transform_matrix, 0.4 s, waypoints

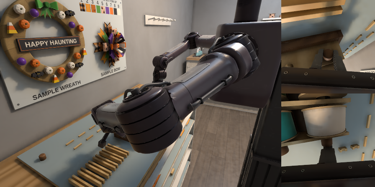R 493 -159 76, 24 -1 -97, 97 0 24, 0. L 493 190 79, 25 -70 -67, 94 1 34, 24. Base. Camera 72 709 527, 47 -80 -37, -87 -50 -3
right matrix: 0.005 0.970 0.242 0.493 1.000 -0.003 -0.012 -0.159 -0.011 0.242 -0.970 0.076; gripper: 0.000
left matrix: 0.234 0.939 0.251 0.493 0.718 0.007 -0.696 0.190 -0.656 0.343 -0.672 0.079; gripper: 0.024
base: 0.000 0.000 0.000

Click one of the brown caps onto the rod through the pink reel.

right matrix: -0.009 0.971 0.239 0.493 1.000 0.010 0.000 -0.148 -0.002 0.239 -0.971 0.076
left matrix: 0.251 0.938 0.237 0.492 0.704 -0.009 -0.710 0.177 -0.664 0.345 -0.663 0.079; gripper: 0.000
